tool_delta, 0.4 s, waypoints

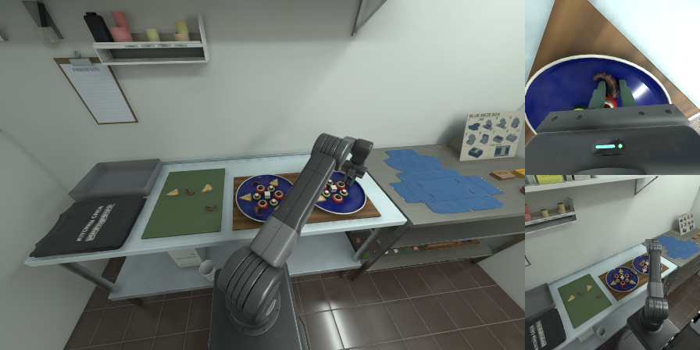R 474 684 698, 0 100 0, 76 0 -65, 25. Base. Head -7 42. Camera 718, 0 67 74, 100 0 0

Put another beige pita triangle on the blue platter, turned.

R495494460500500500533 B500500500 E501500
